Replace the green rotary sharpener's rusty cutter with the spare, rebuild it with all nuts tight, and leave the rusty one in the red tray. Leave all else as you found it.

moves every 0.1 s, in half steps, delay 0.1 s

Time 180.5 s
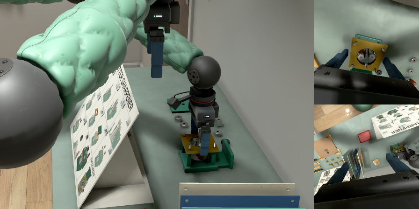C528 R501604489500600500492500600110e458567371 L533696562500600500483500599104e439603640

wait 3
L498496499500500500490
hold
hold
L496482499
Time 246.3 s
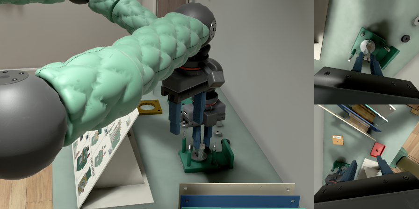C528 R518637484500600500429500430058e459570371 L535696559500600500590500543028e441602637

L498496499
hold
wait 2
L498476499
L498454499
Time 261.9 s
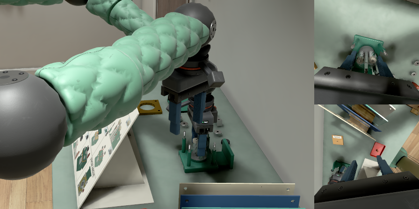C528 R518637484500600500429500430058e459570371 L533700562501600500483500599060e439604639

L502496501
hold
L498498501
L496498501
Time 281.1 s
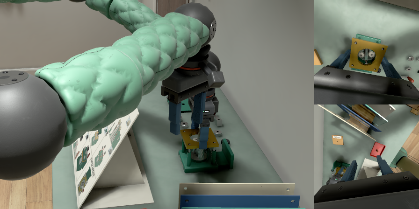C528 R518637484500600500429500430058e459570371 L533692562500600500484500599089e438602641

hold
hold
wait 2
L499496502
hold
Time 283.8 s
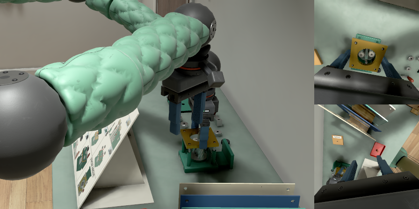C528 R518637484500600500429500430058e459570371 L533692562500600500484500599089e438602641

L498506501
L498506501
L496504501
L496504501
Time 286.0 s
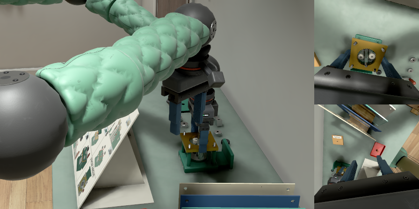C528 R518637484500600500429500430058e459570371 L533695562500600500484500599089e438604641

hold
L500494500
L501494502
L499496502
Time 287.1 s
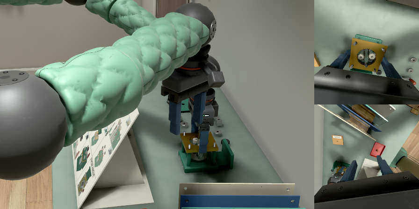C528 R518637484500600500429500430058e459570371 L533695562500600500484500599089e438604640

L498494499
hold
hold
L496494501
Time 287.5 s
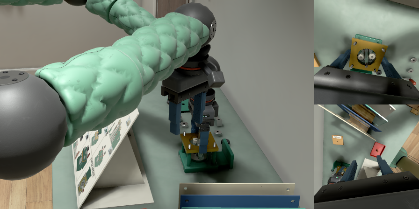C528 R518637484500600500429500430058e459570371 L533695562500600500484500599089e438605640

hold
hold
L498494499500500500514
L498496501
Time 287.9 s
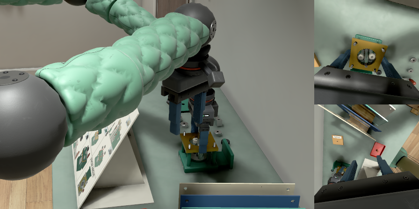C528 R518637484500600500429500430058e459570371 L533695562500600500484500599089e438605641

hold
hold
hold
hold
hold
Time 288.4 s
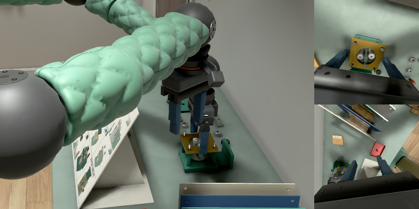C528 R518637484500600500429500430058e459571372 L533695563500600500484500599103e438605641

hold
L498478499
L498454499
L498424506
L494414519e498468508
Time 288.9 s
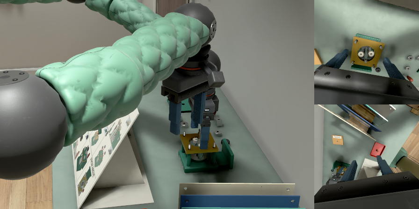C528 R518637484500600500429500430058e459571371 L533689563500600500484500599103e437603641

L493432552e488472519
L492462588500500500503e471486535
L491494608e466502538
L490506616
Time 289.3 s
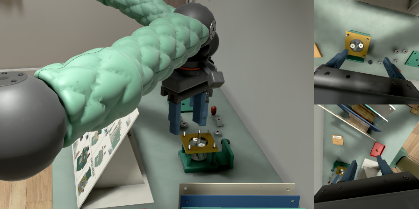C528 R518637484500600500429500430058e459571372 L532678575500600500484500599103e432596648

L489514614
L489514612
L491510608e469510526
L490512610e472506523
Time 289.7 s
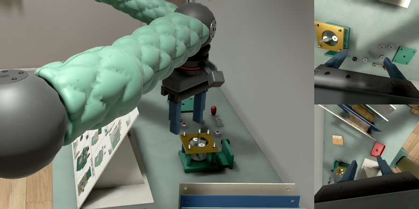C528 R518637484500600500429500430058e459571371 L530681596500600500484500599106e422598658

L489512612e473510521
L488512609e476512518
L491512608e481512513
L490510602e482512511
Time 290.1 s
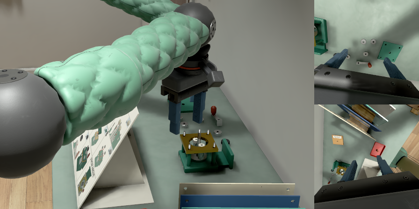C528 R518637484500600500429500430058e459571371 L528684622500600500484500599106e413598666

L492510589e490512505
L492506577501498498503
L494506561
L492512554502500501500
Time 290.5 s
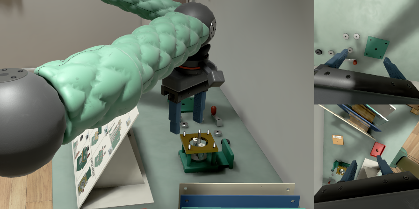C528 R518637484500600500429500430058e459570371 L527687638500600499484501599106e407598670

L495520544
L496528534
L498530520
L498528506
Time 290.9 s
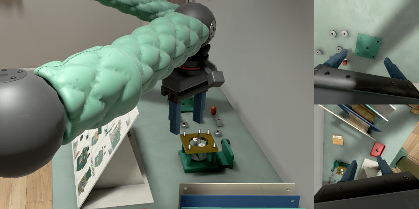C528 R518637484500600500429500430058e459571371 L527691648500600500484500599109e405601671

L496516499
hold
hold
L499494498
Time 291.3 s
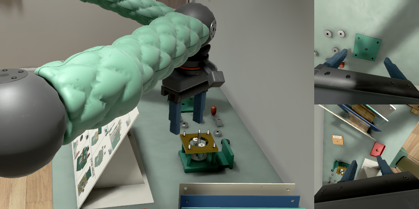C528 R518637484500600500429500430058e459571371 L526696650500600500484500599109e405603670

hold
hold
L499496496
hold
hold
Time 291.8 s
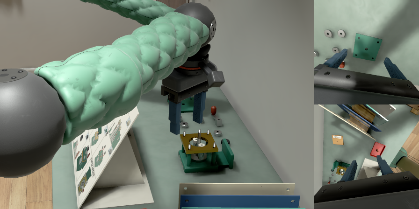C528 R518637484500600500429500430058e459571371 L527696649500600500484500599109e406603670

hold
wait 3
L496510499e519508485
L496526499e527514481
L496538499
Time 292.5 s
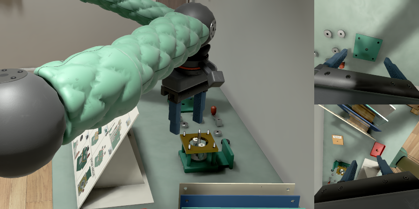C528 R518637484500600500429500430058e459571371 L526698649500600500484500599109e406603670

L497544497
L496542499
L498536499
L498526499
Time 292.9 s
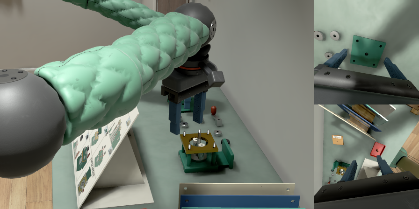C528 R518637484500600500429500430058e459571371 L526707649500600500484500599109e407606669

L497520497
L497510497
hold
hold
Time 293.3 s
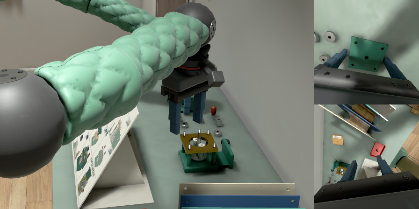C528 R518637484500600500429500430058e459571371 L526711649500600500484500599109e408609668

L498494499500500500478
hold
hold
hold
L499496498
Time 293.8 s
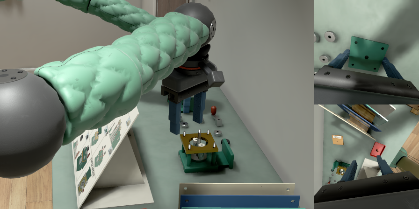C528 R518637484500600500429500430058e459571371 L526711649500600500484500599096e408609668

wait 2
L497478495
L499456489
L502436467e517480491
L501428440e522476488
L504434416e529482481
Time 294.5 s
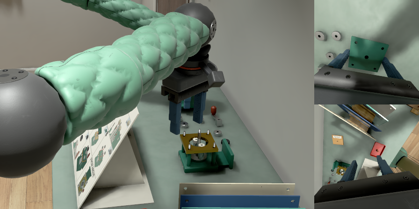C528 R518637484500600500429500430058e459571371 L526705647500600500484500599096e408606669

L506448404500500500500e535494475
L508458396e545496468
L507460392e548496464
L506460395e549500462
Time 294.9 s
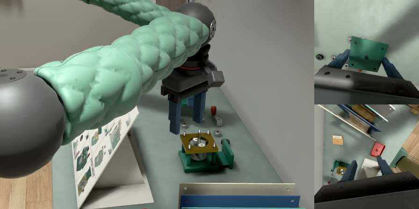C528 R518637484500600500429500430058e459571371 L528695631500600500484500599096e411601666

L506458391e549498461
L504460395e553496457
L505460393e553494455
L507458393e554498452
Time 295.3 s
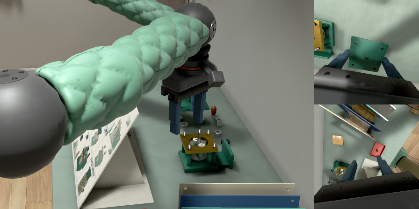C528 R518637484500600500429500430058e459571371 L529688609500600500484500599096e418599661

L507460393e558498446
L506460395e556496446
L504464403e551498448
L504466416e546500451
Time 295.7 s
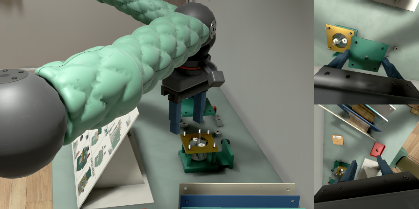C528 R518637484500600500429500430058e459570371 L531679585500600500484500599096e427596654

L505472428e544500453
L502478438
L500488444
L501504456
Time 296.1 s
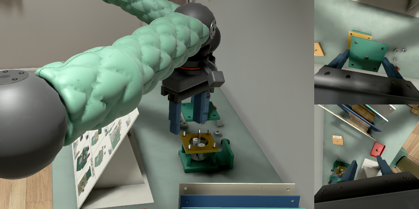C528 R518637484500600500429500430058e459571372 L533674569500600500484500599096e434595647

L502522467
L499530481
L498528493
L498514499
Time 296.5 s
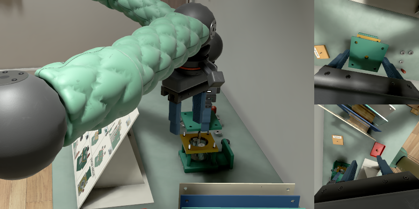C528 R518637484500600500429500430058e459571371 L533677563500600500484500599096e437597643

hold
hold
hold
hold
hold
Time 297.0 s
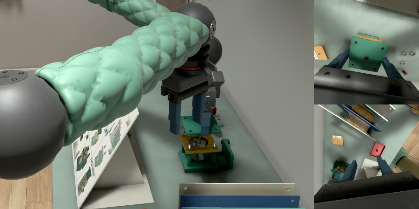C528 R518637484500600500429500430058e459570371 L533680562500600500484500599096e437599642

hold
L496498501
hold
hold
hold
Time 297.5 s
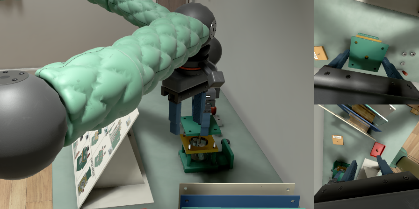C528 R518637484500600500429500430058e459571371 L533681563500600500484500599096e437599643

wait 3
L498498499
L498502499
L496506499
L496506499e511508484
L498506499e511508484
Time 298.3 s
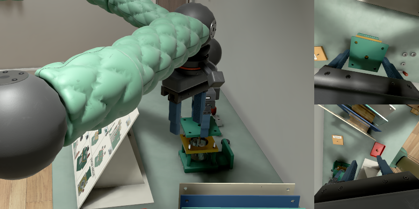C528 R518637484500600500429500430058e459571371 L533682563500600500484500599096e437599643

L498506499e511510484
L496508499
L499506498
L499506498
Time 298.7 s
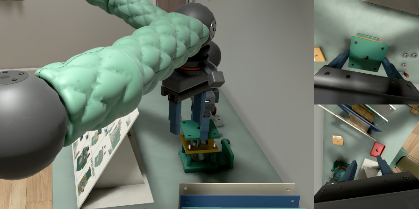C528 R518637484500600500429500430058e459571371 L533685563500600500484500599096e437600642

L498508499
L498508499
L498506499
L498506499
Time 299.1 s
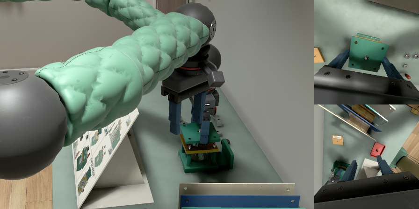C528 R518637484500600500429500430058e459571371 L533687563500600500484500599096e437601642

L498506499
L496506499
L496506499
L498508499
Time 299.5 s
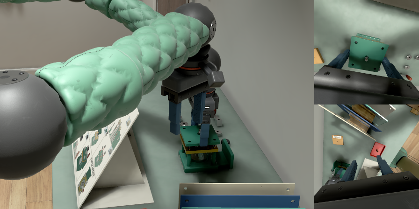C528 R518637484500600500429500430058e459571371 L533689562500600500484500599096e437602641

L498510499
L498510501
L498506501
L498506501
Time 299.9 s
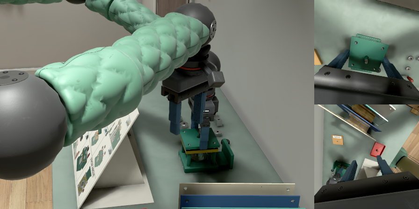C528 R518637484500600500429500430058e459571371 L533691562500600500484500599096e438604641

L498508501
L498490499
L498486499
hold
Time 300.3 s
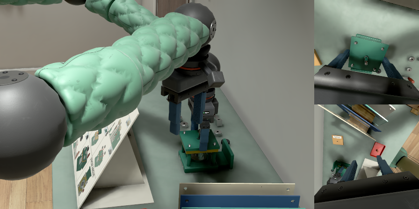C528 R518637484500600500429500430058e459571371 L533692562500600500484500599096e437604641

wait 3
L500496500
hold
L499498502
L497496503
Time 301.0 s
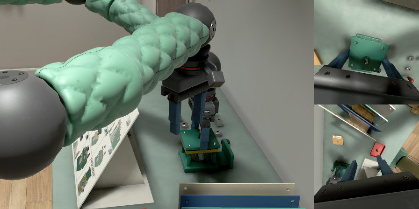C528 R518637484500600500429500430058e459571371 L533692562500600500484500599096e438604641

L495496503
L493496502
hold
L494496500
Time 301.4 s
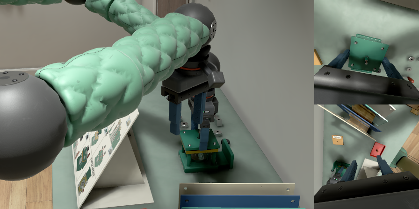C528 R518637484500600500429500430058e459571371 L533692562500600500484500599096e437604641

L496496499
L497496497
L499496498
hold
L500496500
